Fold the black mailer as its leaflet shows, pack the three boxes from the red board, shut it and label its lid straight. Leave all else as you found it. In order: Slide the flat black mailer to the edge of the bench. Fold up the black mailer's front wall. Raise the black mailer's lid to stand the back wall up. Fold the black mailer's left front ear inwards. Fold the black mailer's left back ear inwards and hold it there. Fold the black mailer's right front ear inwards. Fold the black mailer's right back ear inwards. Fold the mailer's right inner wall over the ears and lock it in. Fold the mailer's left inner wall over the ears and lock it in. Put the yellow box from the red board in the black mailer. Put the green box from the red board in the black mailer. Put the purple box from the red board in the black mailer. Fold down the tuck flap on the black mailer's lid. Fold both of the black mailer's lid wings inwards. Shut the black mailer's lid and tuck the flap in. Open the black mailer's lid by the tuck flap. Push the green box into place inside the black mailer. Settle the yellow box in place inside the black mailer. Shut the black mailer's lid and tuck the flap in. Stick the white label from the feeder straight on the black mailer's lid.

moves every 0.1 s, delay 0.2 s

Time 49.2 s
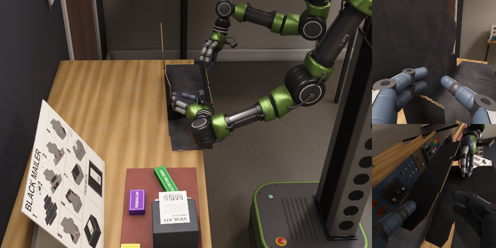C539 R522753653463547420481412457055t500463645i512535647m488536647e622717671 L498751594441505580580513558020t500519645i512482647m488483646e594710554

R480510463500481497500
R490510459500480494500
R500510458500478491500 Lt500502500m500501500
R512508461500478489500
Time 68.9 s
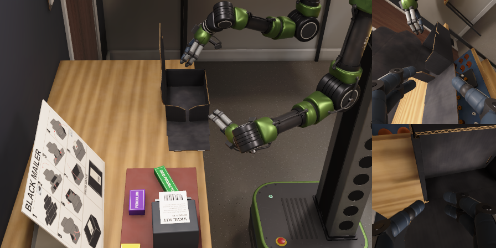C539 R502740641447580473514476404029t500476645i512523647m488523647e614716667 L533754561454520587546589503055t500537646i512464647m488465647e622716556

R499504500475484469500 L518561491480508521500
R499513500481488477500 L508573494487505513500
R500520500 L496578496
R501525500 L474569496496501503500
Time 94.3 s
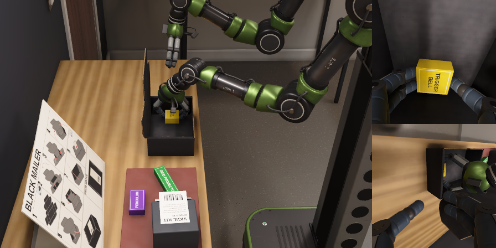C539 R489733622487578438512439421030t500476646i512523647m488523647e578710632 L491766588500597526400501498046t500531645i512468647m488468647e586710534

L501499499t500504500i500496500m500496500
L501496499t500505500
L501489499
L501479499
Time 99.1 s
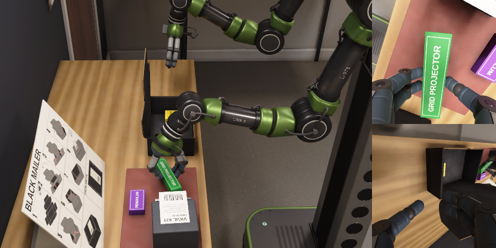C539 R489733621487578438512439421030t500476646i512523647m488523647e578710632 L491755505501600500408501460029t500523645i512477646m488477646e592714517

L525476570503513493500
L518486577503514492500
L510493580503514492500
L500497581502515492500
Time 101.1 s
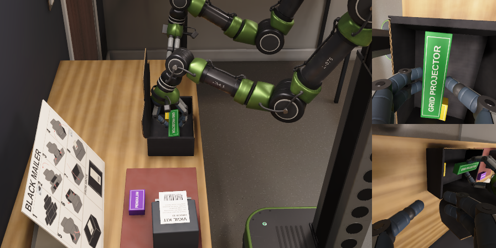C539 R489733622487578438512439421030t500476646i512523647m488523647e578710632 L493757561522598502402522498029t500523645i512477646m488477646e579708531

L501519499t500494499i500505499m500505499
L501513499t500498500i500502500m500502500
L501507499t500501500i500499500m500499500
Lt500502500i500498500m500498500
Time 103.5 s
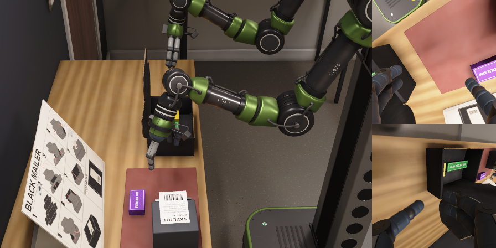C539 R489733622487578438512439421030t500476646i512523647m488523647e578710632 L485743509496599515453511412098t500558645i512443647m488443647e580710518

L462524440493461513500
L472521458494472510500
L484513476
hold
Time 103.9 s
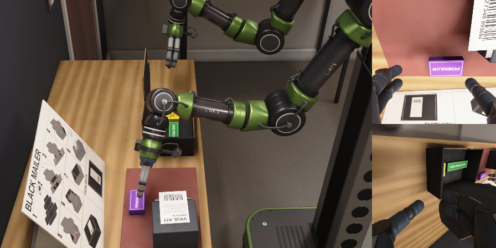C539 R489733621487578438512439421030t500476646i512523647m488523647e578711632 L473749489478598503496503400098t500558645i512443647m488443647e572706514

L499501498499498502500
hold
hold
L500510500
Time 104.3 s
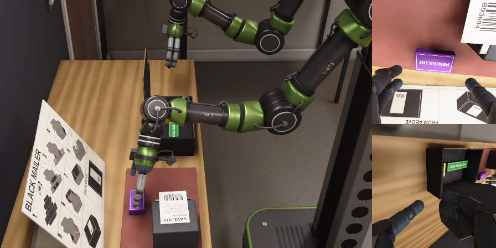C539 R489733621487578438512439421030t500476646i512523647m488523647e578711632 L470751485474597499505500400098t500558645i512443647m488443647e569704513

L500521499
L501530499
L501531499t500497500i500503500m500503500
L502527500i500502500m500501500
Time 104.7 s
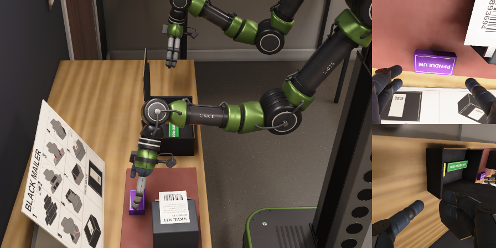C539 R489733621487578438512439421030t500476646i512523647m488523647e578711632 L469755485474597499505500400098t500558645i512443647m488443647e569704513

L501521500t500497500i500502500m500502500
L502514500500499500500t500490500i500509500m500509500
Lt500488500i500511500m500511500
Lt500489500i500511500m500511500
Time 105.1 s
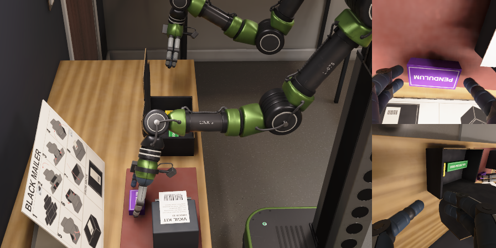C539 R489733621487578438512439421030t500476646i512523647m488523647e578711632 L469763485474597499505500400093t500555645i512445647m488445647e569704513

Lt500495500i500504500m500504500
Lt500497500i500501500m500501500
Lt500493500i500504500m500504500
Lt500489500i500507500m500507500
L501498500i500508500
L501493501t500489499i500509500m500509500
L501484502
L504465506
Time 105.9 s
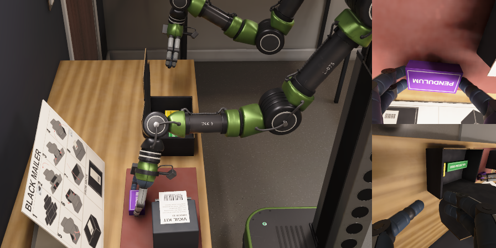C539 R489733621487578438512439421030t500476646i512523647m488523647e578711632 L469764485474597499506500400075t500545646i512453647m488453647e569704513

L508450512501500501500
L518447527503500501500
L528453541504501502500
L533465555505501502500
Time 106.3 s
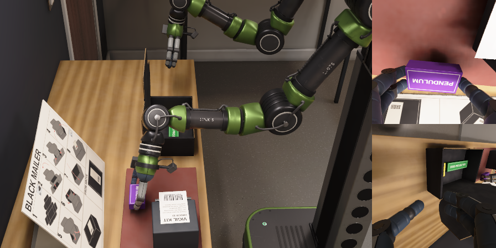C539 R489733621487578438512439421030t500476646i512523647m488523647e578711632 L470757486474597499506500400075t500544645i512453647m488453647e570705513

L534474563505501502500
L531483570506500501500
L526488573506501501500
L522493575506501500500
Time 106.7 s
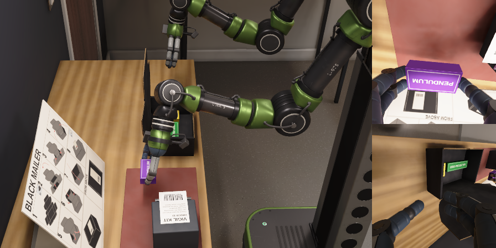C539 R489733621487578438512439421030t500476646i512523647m488523647e578711632 L479744499472596503505505400075t500544645i512453647m488453647e578709517

L518496576506501500500
L514498577506501500500
L510499578506501500500
L504499578506501499500
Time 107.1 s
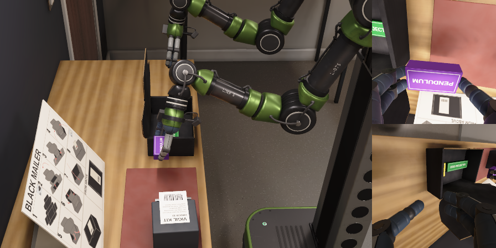C539 R489733621487578438512439421030t500476646i512523647m488523647e578710632 L486741521471595509504510401075t500544645i512453647m488453647e584711523

L498499578506501499500
L491500576506502499500
L485499572506502499500
L487499553
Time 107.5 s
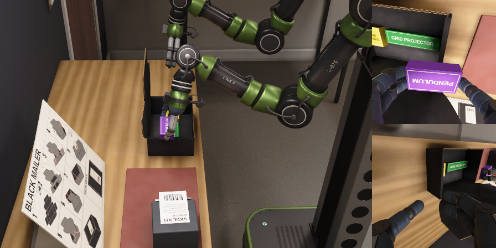C539 R489733622487578438512439421030t500476646i512523647m488523647e578710632 L489741545472595514504516401075t500544645i512453647m488453647e583710529

hold
L498499513
hold
hold
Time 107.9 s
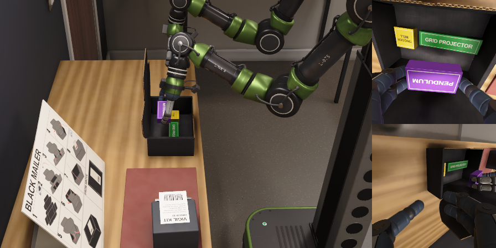C539 R489733622487578438512439421030t500476646i512523647m488523647e578711632 L486741564474595519502520402075t500544645i512453647m488453647e577706536

hold
L494517500501500499500
L488534501
L486546501
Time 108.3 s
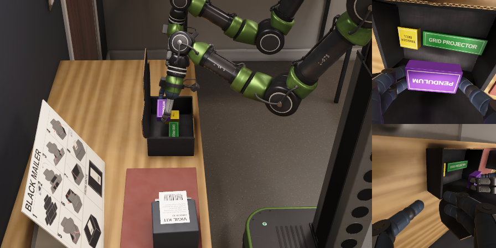C539 R489733622487578438512439421030t500476646i512523647m488523647e578711632 L486741565474594519502521402075t500544645i512453647m488453647e576706536

L489547501500501499500
L494541500
L498533500
L500525499
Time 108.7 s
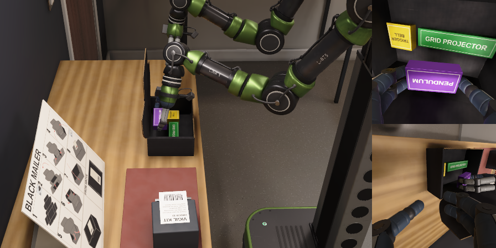C539 R489733622487578438512439421030t500476646i512523647m488523647e578710632 L482753566475595520502521402075t500544645i512453647m488453647e574705537

L501518499t500493500i500507500m500507500
L501512499t500498500i500502500m500502500
L501508500t500501500i500499500m500499500
L501503500t500502500i500498500m500498500
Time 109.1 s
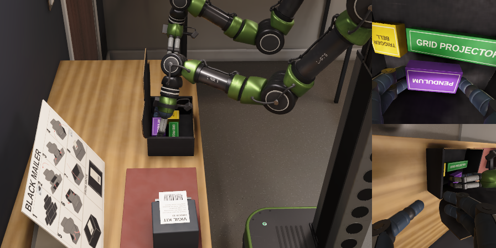C539 R489733622487578438512439421030t500476646i512523647m488523647e578711632 L481762566475595520502521402075t500545645i512453647m488453647e574705537

Lt500503500i500497500m500497500
L502498499t500504500i500496500m500496500
L502496499t500505500i500496500m500496500
L502489499i500499500m500499500
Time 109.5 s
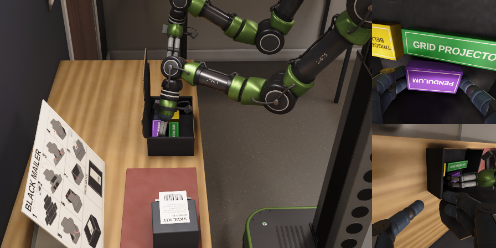C539 R489733622487578438512439421030t500476646i512523647m488523647e578711632 L481764566475595520502521402080t500547645i512451647m488451647e574705537

L501480499
L501464499
L501450500501499501500t500496500i500503500m500503500
L503442500504495506500t500488500i500511500m500511500
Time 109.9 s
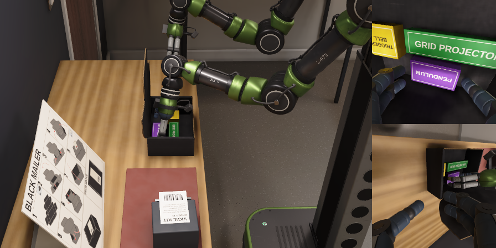C539 R489733622487578438512439421030t500476646i512523647m488523647e578711632 L481762566475595520502521402087t500552645i512448647m488448647e574705537

L506440500508489512500t500488500i500511500m500511500
L509446501514482518500t500488500i500511500m500511500
L512451502518477523500t500488500i500512500m500512500
L514456502522474526500t500489500i500512500m500512500
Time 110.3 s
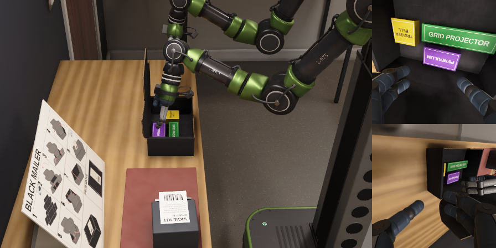C539 R489733622487578438512439421030t500476646i512523647m488523647e578710632 L481746566470593522505524403069t500543646i512456647m488456647e575706536

L515458502525472526500t500495500i500505500m500505500
L514459503527471525500t500497500i500505500m500506500
R501500496 L514460504529471524500t500496499i500503499m500503499
R502503480 L514460504530471522500t500499500i500503500m500503500
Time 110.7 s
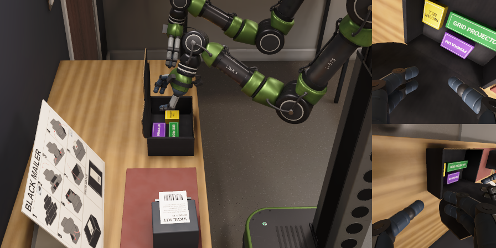C539 R489733622487578438512439421030t500476646i512523647m488523647e578711632 L484732567443577529520547414045t500531646i512468647m488468647e586711532

R503506460 L514460504532471521500t500497499i500503499m500503499
R504510444 L514460504534472519500t500501500i500501500m500501500
R504513437 L514460504535472517500
R504522439 L513459504536473515500
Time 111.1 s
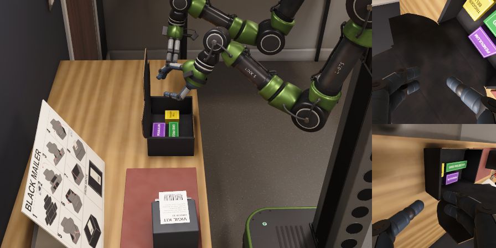C539 R489734618487578438512439421030t500476646i512523647m488523647e579711631 L487719568419552528528575441040t500528645i512472646m488472647e597714528

R503530446 L513461504535474513500
R503527463 L510471503527481509500
hold
hold
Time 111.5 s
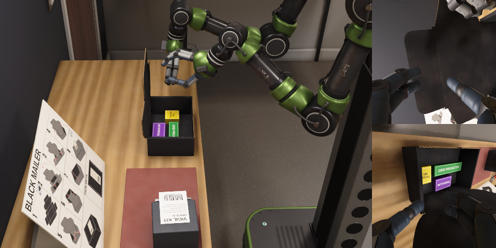C539 R489739599488578438512440421030t500476646i512523647m488523647e580711626 L491707569406530517526595481040t500529645i512472646m488472646e604716525

hold
R501500499
hold
hold
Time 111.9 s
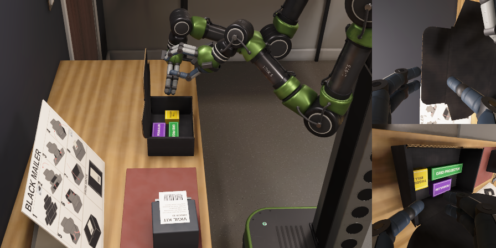C539 R489744594487578438512439421030t500476646i512523647m488523647e581712625 L492702569404524512524597497040t500529645i512472646m488472646e605716525

hold
hold
R501499501
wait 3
R502499500
hold
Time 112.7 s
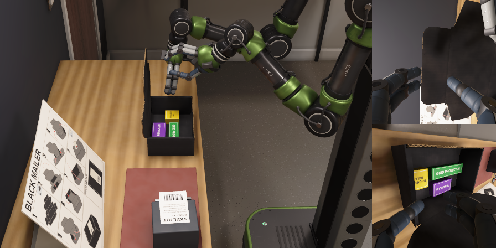C539 R489744594487578438512439421030t500476646i512523647m488523647e581712625 L492702569404524512524597497040t500529645i512472646m488472646e605716525

hold
R501501499 L483495498500500494500
R501503498 L465492497499500488500
R501509498 L449492496499500482500
R500513499 L446497496499500480500
R500512500 L457511496499500482500
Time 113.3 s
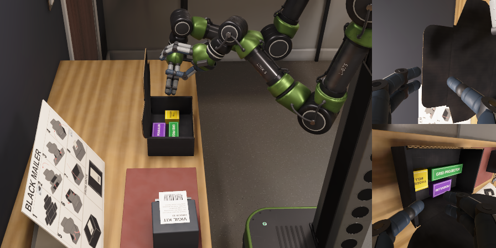C539 R490744594487578438512439421030t500476646i512523647m488523647e582712625 L487702569405530512530595496040t500529645i512472646m488472646e600715527

L473524497
Rt500497501 L491527498500500502500
Rt500495501 L503522499501500516500
Rt500494502 L510514500502500526500
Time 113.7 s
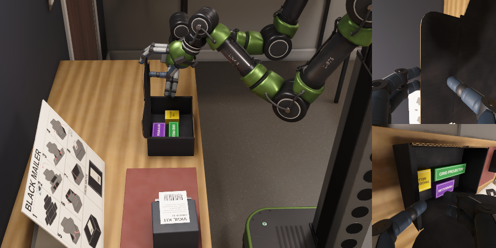C539 R489747594487578438512439421025t500480644i512523647m488523647e582712625 L474706569412546511546589495040t500529645i512471646m488472646e582709533

Rt500493502 L513509500502500532500
Rt500492502 L513509501503500534500i500502500
Rt500492502 L513509501503500535500t500503501i500504500
R502503499t500491502 L512510501503500535500
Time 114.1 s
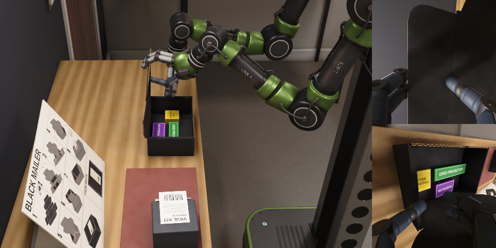C539 R489747594487578438512440421026t500479645i512523647m488523647e582712625 L475709569403523512523597497039t500527644i512469647m488472647e594713529

L513512502503501533500t500508502i500502499m500497500
Rt500490502 L516517502t500510502
L520523503t500511502m500497500
Rt500490503 L521529502501501503500t500511502
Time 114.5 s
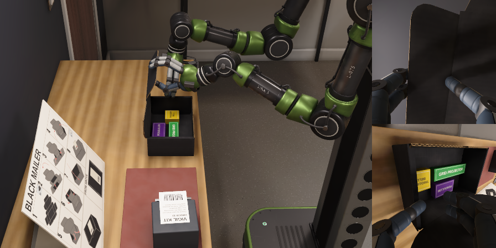C539 R489747594487578438513440421027t500479645i512523647m488523647e582712625 L478711569401489511489599501040t500526644i512468647m488469647e608716522

Rt500489503 L519533501500501497500t500507501i500506499
L512537500499500494500t500496499i500505499m500504499
Rt500489502 L502536499499500493500t500488497i500507499m500507499
Rt500488502 L492535499499500493500t500485497i500509499m500510499
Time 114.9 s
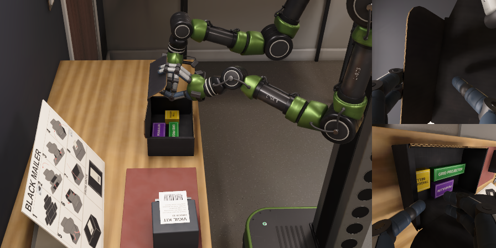C539 R489746594487578438513440421028t500478645i512523647m488523647e582712625 L484718569402484512484599503057t500538647i512464647m488464647e615717519

L484533498499500492500i500510499
L478531498499500492500t500494499i500510499m500511499
Rt500487503 L476527498500500493500t500509502i500502500m500503500
L481520499500500494500t500510502i500501500m500503500
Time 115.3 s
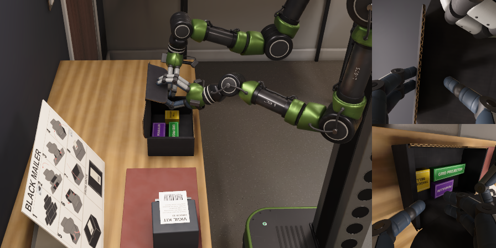C539 R489746594487578438513440421028t500478645i512523647m488523647e582712625 L482728569401490512491600501039t500523644i512467646m488466647e614717519

L490512499m500505499
Rt500486503 L507501500m500507499
R502503500t500485503i500501500m500501500 L522492501i500503500m500509499
R502494500 L533486502m500509499
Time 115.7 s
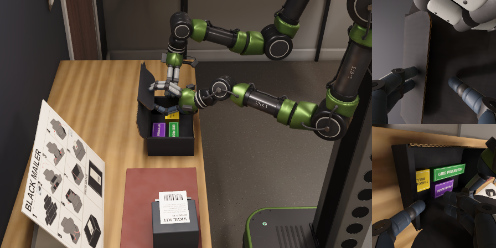C539 R489746594487578438512440421028t500478645i512523647m488523647e582712625 L477734569401496512496600501050t500532646i512467647m488463647e609716522

R502483501t500484502 L539484502m500509499
R501472505 L542486502
R501464510499502500500 L542489499500499499500t500496500i500505500m500503499
R502465519493510500500t500503499 L536493482504496493500t500495500i500505500m500499500
